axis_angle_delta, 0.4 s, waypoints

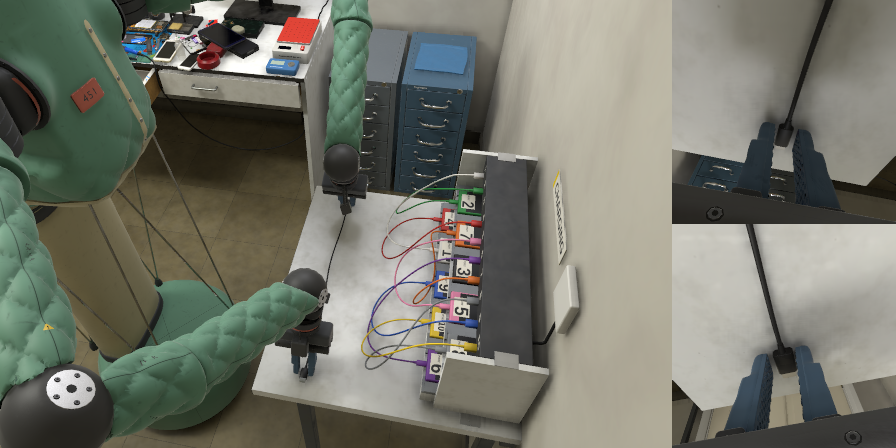R 628 -296 18, 1 -30 -95, 100 4 0, 21. L 615 193 18, -1 31 -95, -100 -3 0, 17. Base. Camera 842 -772 1080, -17 63 -76, 97 23 -3

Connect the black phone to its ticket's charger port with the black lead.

right position: 0.0 0.0 -0.4; rotation: 0.53 -0.79 -0.30 0.1
left position: 0.0 0.0 -0.5
base: 0.0 0.0 0.0
